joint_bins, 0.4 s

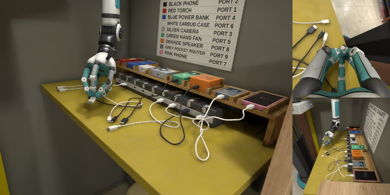R joints -3 68 112 144 -40 107, 318 -83 71, -50 -41 -77, -42 88 -19, 9, tips 0 -13 146, 7 -3 143, 8 9 145, -5 11 145, -10 -5 145. Torso joints 964. Base. Camera 27 -681 300, 62 71 -34, 77 -64 5

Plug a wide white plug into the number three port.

115 127 137 79 134 137 0 128 127 128 129 127 129 129 129 130 127 129 129 127 127 129 128 128 128 128
